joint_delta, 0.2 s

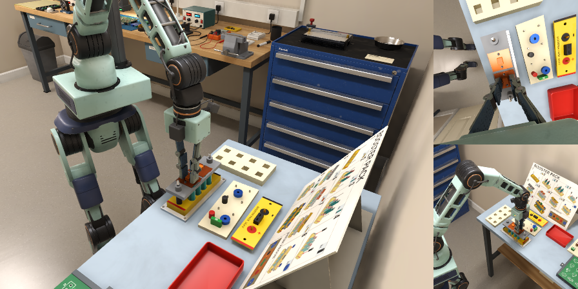R joints 1 34 5 102 -4 44 78, 529 22 948, 0 0 -100, 95 30 0, 22. Torso joints 403. Base. Camera 1076 -355 1488, -63 54 -56, 64 77 3

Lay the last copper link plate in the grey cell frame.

R495500500474502526502500
